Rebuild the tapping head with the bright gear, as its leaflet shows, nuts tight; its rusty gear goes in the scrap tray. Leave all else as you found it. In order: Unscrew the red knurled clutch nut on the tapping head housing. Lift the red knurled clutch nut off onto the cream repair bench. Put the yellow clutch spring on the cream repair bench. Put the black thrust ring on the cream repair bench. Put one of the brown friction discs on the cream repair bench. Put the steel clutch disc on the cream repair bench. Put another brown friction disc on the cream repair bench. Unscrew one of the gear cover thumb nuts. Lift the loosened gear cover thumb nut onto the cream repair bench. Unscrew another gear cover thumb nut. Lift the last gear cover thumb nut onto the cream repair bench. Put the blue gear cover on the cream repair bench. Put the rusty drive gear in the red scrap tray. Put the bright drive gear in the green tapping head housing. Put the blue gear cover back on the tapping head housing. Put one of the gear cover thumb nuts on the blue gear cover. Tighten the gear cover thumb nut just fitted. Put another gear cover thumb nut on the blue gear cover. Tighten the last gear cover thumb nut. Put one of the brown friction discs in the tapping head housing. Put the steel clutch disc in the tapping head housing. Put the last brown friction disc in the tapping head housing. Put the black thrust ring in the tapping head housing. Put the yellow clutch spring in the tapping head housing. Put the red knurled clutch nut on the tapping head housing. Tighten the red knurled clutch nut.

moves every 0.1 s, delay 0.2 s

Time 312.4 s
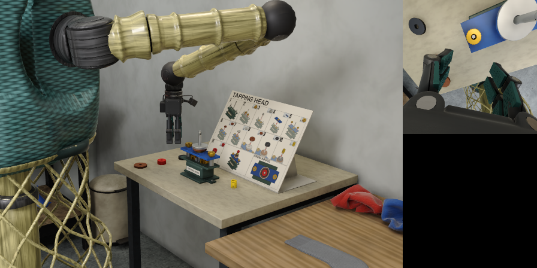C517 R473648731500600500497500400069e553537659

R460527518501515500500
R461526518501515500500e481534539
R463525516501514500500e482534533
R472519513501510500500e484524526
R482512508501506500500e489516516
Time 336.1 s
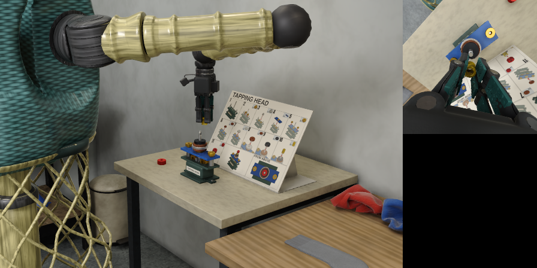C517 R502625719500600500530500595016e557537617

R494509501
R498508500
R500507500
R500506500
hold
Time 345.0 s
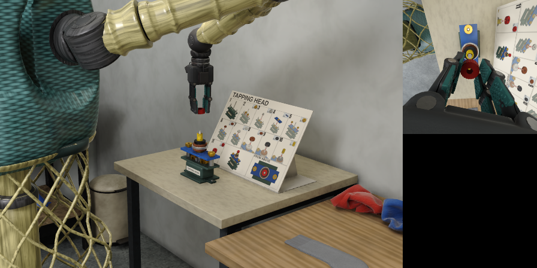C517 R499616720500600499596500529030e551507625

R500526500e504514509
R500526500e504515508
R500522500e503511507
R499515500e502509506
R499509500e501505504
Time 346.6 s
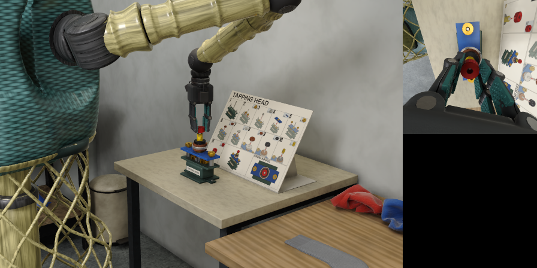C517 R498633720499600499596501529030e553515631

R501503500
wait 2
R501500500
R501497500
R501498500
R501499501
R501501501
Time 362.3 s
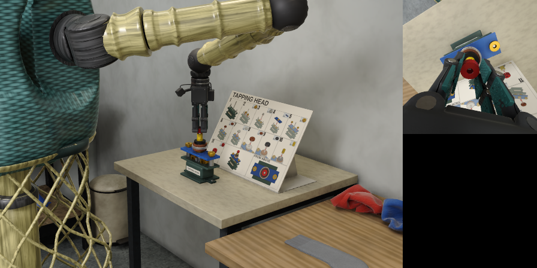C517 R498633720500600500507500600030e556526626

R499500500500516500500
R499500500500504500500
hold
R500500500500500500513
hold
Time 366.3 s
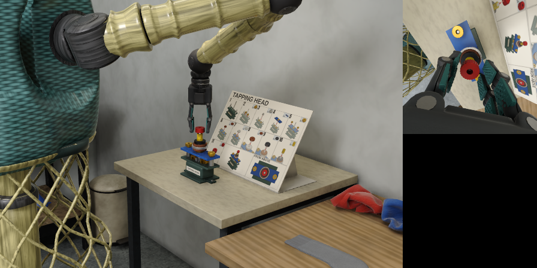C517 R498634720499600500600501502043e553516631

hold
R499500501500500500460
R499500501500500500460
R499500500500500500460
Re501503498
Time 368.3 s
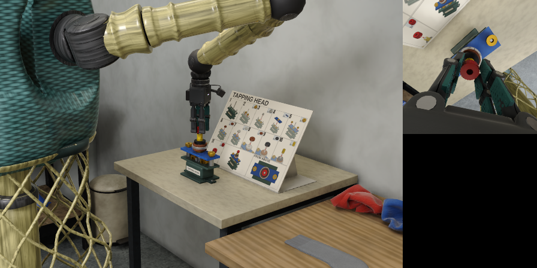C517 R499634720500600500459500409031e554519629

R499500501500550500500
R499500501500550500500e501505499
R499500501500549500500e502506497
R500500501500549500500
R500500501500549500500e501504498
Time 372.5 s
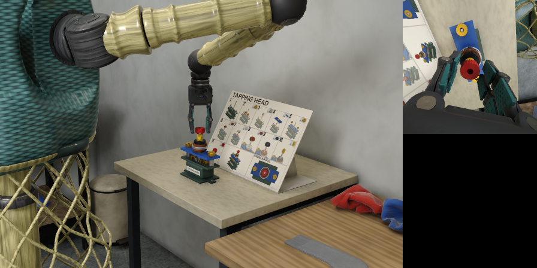C517 R498634720500600501402500482043e555522628

R499500500500451499500
R499500500499451500500e500497502
R500499501499451500500
R500500500500451500500e499497501
R500500500500451500500e499498501
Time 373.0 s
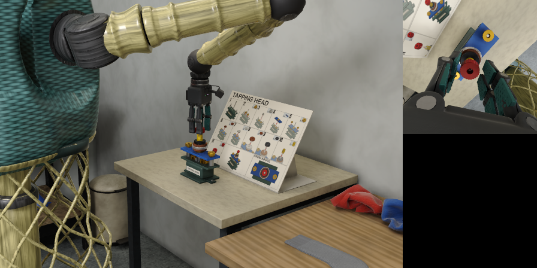C517 R498634720500600500458500409043e555520629

R500500500500451500500e499498501
R500499501500450500500
R499499500500450500500e499496502
R499499500500451500500e499498502
R499500500500451500500e499498502
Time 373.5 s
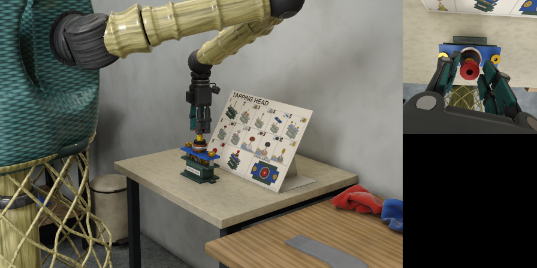C517 R499634720500600500549500413043e554518630

R500500500500451500500e499498501
R500500500500451500500
R499500500500453500500e499496502
R499499500500470500500
R500500500500489500500
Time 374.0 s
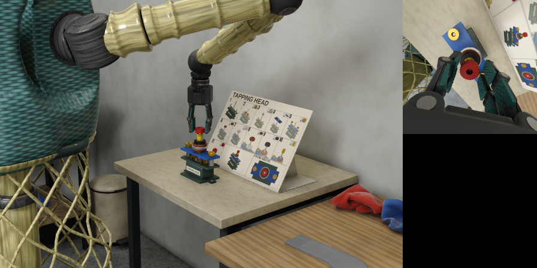C517 R499634720500600500599500488043e553516631

R500500501
R499500501500500500460
R499499500500500500460
R499499500500501500460
hold
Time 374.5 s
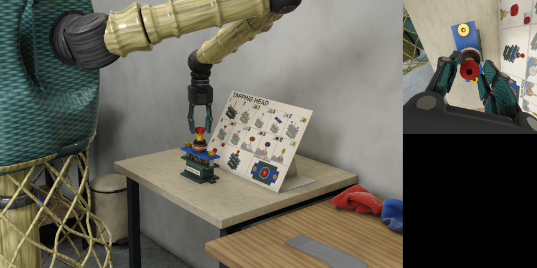C517 R498634720500600500599500516041e553515632

R500499500500502500500
R500500500500519500500e501503498
R500500500500539500500e501505498
R500500500500547500500e501504498
R499500500500549500500e501504499
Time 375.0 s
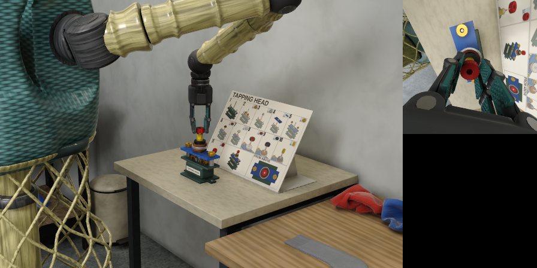C517 R498634720500600500599500510030e553516631

R499500500500550500500
R499500500500549500500e501504498
R499500500500549500500
R499500500500549500500e502505497
R499500500500549500500
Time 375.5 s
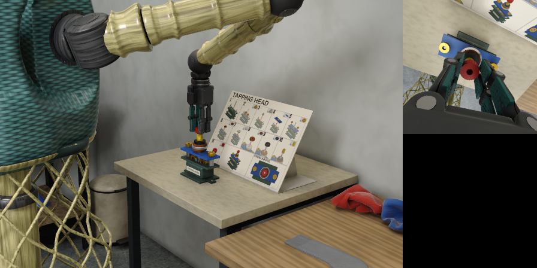C517 R499634720500600500562500422030e554517631

R499500500500550500500e502505496
R499500501500550500500
R499500501501549500500e501505497
R499500501501549500500
R499500501500550500500e502505497
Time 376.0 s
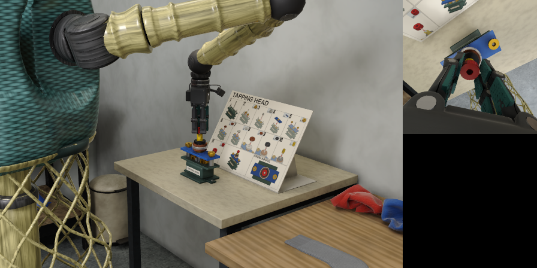C517 R499634720500600500473500404030e554520630

R499500501500550500500
R499500501501549500500e501505497
R499500501501549500500e501506497
R499500501501549500500e501506497
R499500501500550500500e501505499
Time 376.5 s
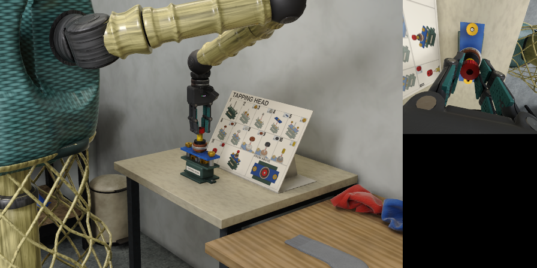C517 R498634720500600500406500466030e555522629

R500500501500550500500e501505498
R500500501501549500500e500505499
R500500501500549499500e502505497
R500500501500550500500
R500500501500550500500e501504498
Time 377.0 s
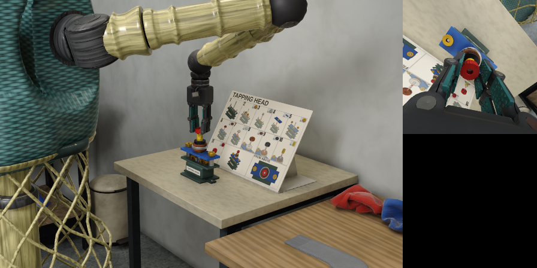C517 R498634720500600500417500556030e556524627

R500500501500549499500e502505497
R500500501500549499500
R500500501500550500500e501504498
R500500500500550500500e501506497
R500500500500550499500
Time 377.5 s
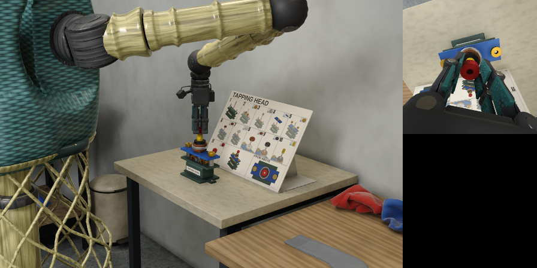C517 R498634720500600500497500600030e556527627

R500500500500538499500e501504498
R500500500500518500500
hold
hold
R500499500500499500513
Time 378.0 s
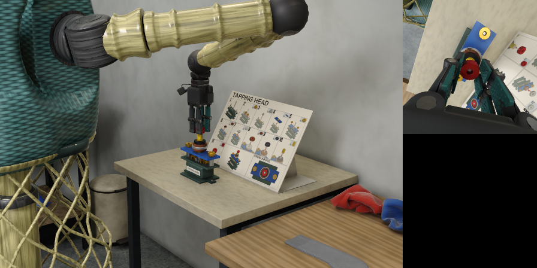C517 R498634720500600500564500576030e556529626

hold
hold
R499500500
R499500501500497500500
R499500501500479500500
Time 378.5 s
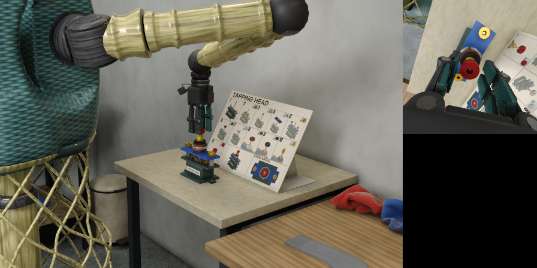C517 R499634720500600500564500577043e556529625

R499500500500460500500e499496503
R499500500500452500500
R500499500500451500500e499496502
R500499500500451500500
R500500500500451500500e499497502
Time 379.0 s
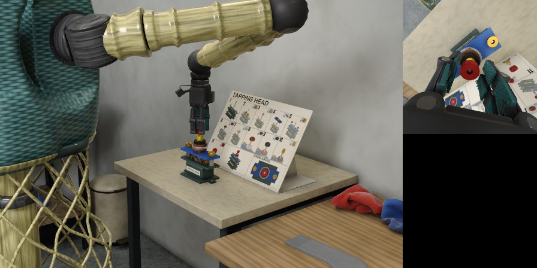C517 R498634720500600500519500598043e556527627

R500500500500451499500
R500500500500451500500e499497502
R499499501500450500500
R499500501500451500500e499497503
R499500500500451500500
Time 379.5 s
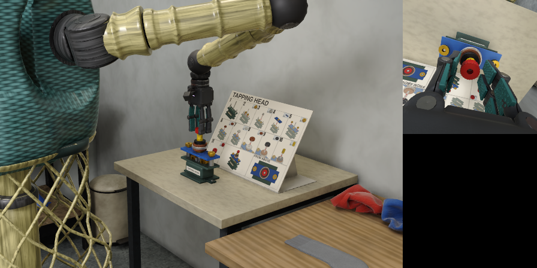C517 R499634720500600500432500573043e556525627

R500500500500451500500e499497501
R500499500500451500500e499497501
R499499500500450500500e499497501
R499499500500450499500
R500500500500451499500e499496502
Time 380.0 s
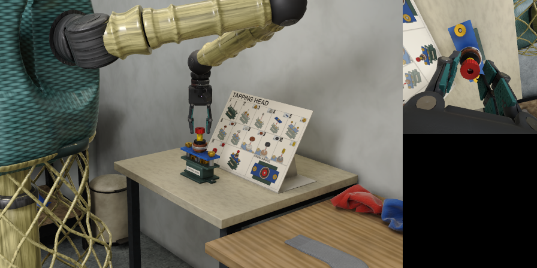C517 R498634720500600500401500487043e555523628

R500500501499451500500
R500500500499451500500e500497501
R500500500500451500500
R499500500500451500500e500497500
R499499500500451500500
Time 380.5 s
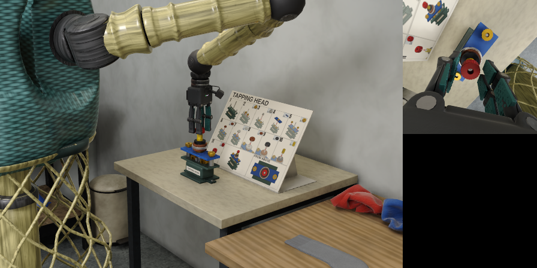C517 R498634720500600500452500412043e555520629

R500500500500450500500e499496502
R500500501500450500500e499497502
R499500501500451500500e499497503
R499499500500451500500e499497502
R499499500500451500500
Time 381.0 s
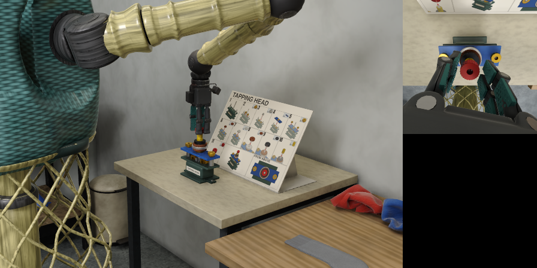C517 R498634720500600500544500410043e554518630

R500500500500451500500e499497501
R500500500500451500500
R500500500500451500500e499497502
R499499500500464500500
R499499500500484500500
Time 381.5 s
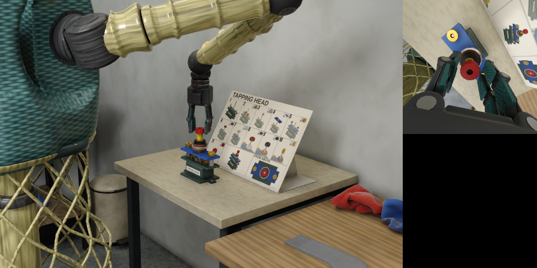C517 R498635720500600500598500483043e553516632

hold
R500500500500500500460
R500500500500500500460
R500500500500500500460
R499500500500500500469
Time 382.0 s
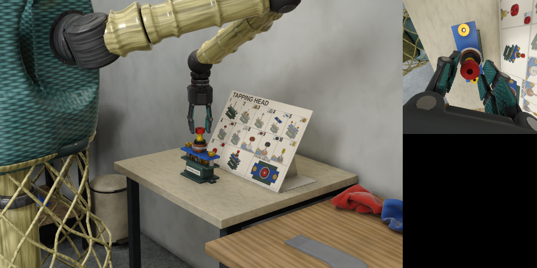C517 R498634720500600500599500516043e553515632

hold
R500500500500514500500e500503500
R500500500500534500500e500505500
R500500500500546500500e500505500
R499500500500549500500e501505499
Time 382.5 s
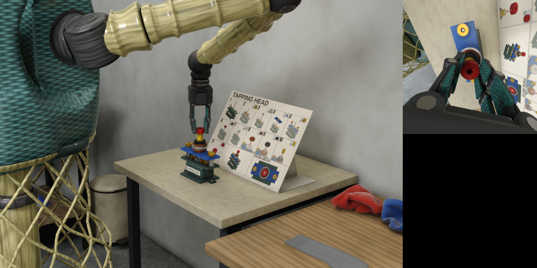C517 R498634720500600500600500508030e553515632

R499500500500549500500
R499500500500549500500e501504498
R499500501500549500500
R499500501500549500500e502506497
R499500501500550500500
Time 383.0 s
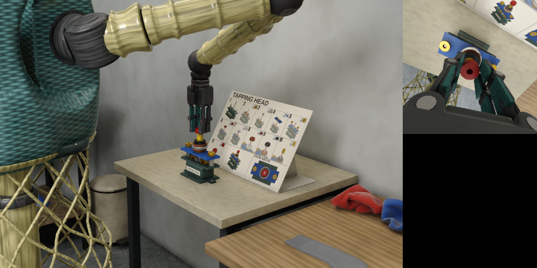C517 R498634720500600500567500426030e554517631

R499500501500550500500e502505497
R499500501500549500500
R499500501501549500500e501505497
R499500501500549500500
R499500501500550500500e502505497
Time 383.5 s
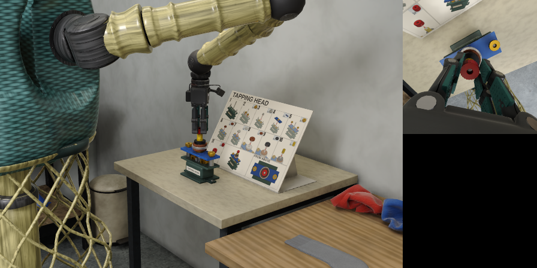C517 R498634720500600500479500402030e554519630

R499500501501550500500
R499500501501549500500e501506498
R499500501500549500500
R499500501500549500500e501506498
R499500501500549499500
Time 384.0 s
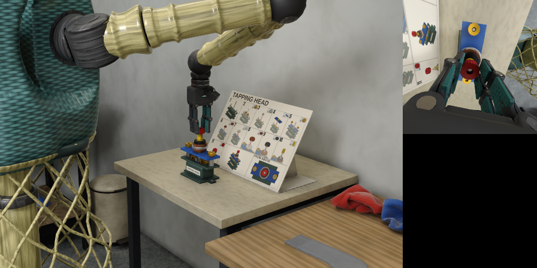C517 R498634720500600500408500460030e555522629

R499500501501550499500e501506498
R499500501500550499500
R500500501500549500500e501505499
R500500501500549500500e501506498
R500500501500549500500
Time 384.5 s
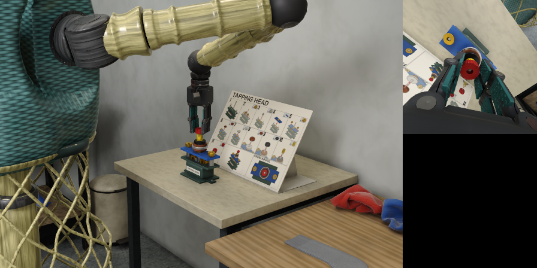C517 R498634720500600500414500552030e555524628

R500500501500550500500e501505498
R500500501500550500500
R500500501500549500500e501506498
R500500501500549500500
R500500501500550500500e501506498
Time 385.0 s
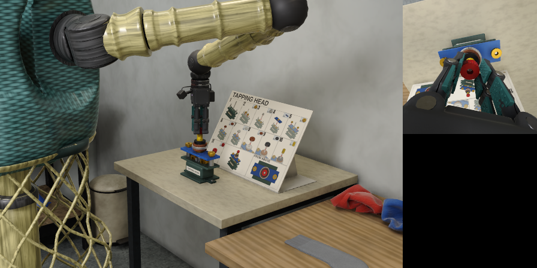C517 R498635720500600500492500600030e556527627

R500500501500543500500
R500500500500524500500
hold
hold
hold
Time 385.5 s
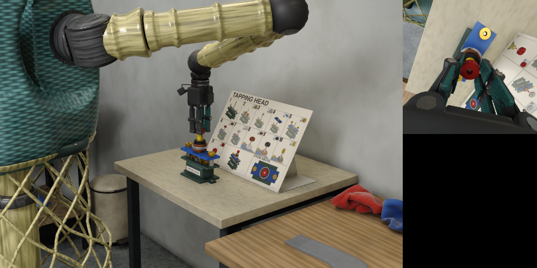C517 R498635720500600500564500577030e556529626

hold
R499500501500500500513
hold
hold
R500500500
R500500500500494500500e500502499
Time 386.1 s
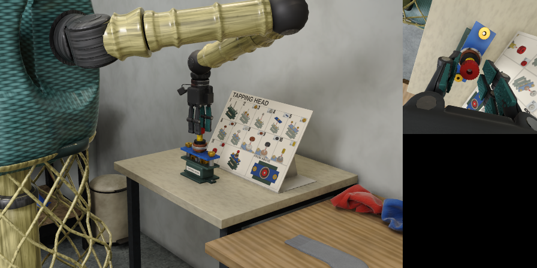C517 R498635720500600500564500577043e556529626

R500500500500475500500
R499500500500458500500e499497503
R499499500500452499500e499497503
R499499500500451499500
R500499500500450500500e499496501
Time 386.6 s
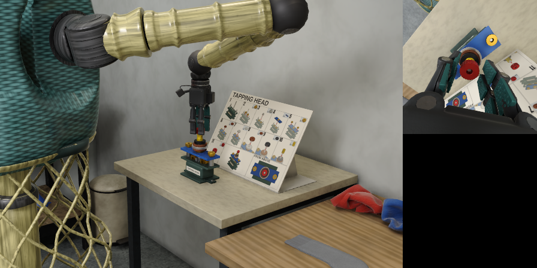C517 R498635720500600500534500594043e556528626

R500500500499450500500
R500501500499451500500e500497502
R500500501500451500500
R499499500500451500500e499496501
R499499500500451500500
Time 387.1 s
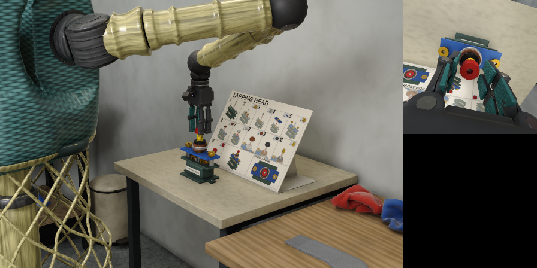C517 R498635720500600500443500582043e556526627

R499500500500451500500e499496502
R500500500500451500500e499497501
R500500500500450500500e499497501
R500499500500450500500
R499499501500451500500e499495503
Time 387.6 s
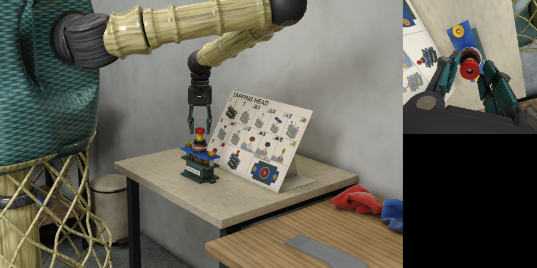C517 R498635720500600501400500493043e555523628

R499500501500451500500e499498503
R500500500500451499500e499497502
R500500500500451499500e499496502
R499500500499451500500
R499499500499451500500e499496503
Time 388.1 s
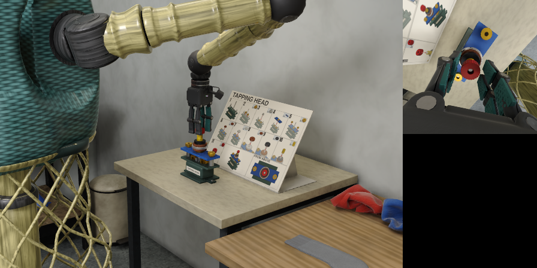C517 R499635720500600501447501415043e555521629

R500499500500450500500
R500500500500450500500e499497502
R500500500500451500500
R499500500500451500500e499497501
R499499501500451500500
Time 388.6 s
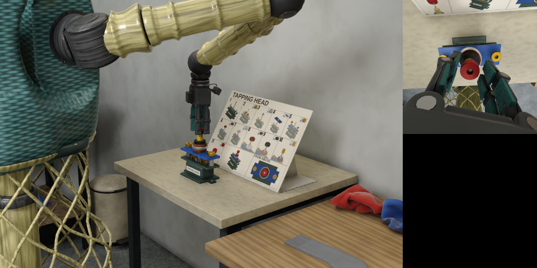C517 R498635720500600500539500408043e554518631

R499500500500451500500e499498502
R500500500500450500500e500498500
R500500500500451500500e499498502
R500499500500452500500
R499499500500468500500e499498502
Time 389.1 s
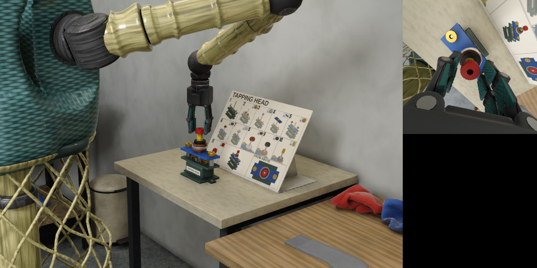C517 R498635720500600500597500477043e554516631

R499499501500488500500
R500500500
R500500500500500500460
R500500500500500500460
R499500500500500500460
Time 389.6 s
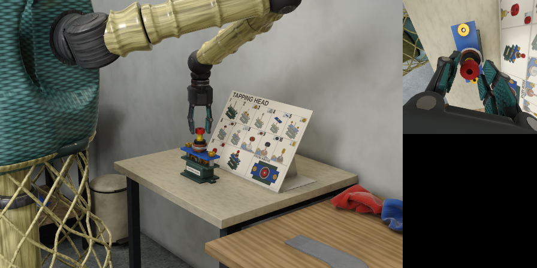C517 R498635720500600500599500516043e553515632

hold
R500500501500502500500
R500500501500517500500
R499500501500537500500e501503498
R499500501500547500500e502506496
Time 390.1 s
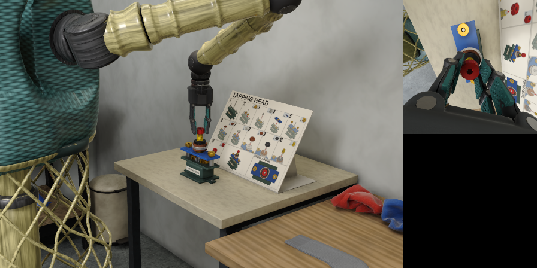C517 R498635720500600500599500511030e553515632

R500500501500549500500
R500500501500550500500e501504499
R499500501500550500500
R499500501500550500500e502505497
R499500501500549500500
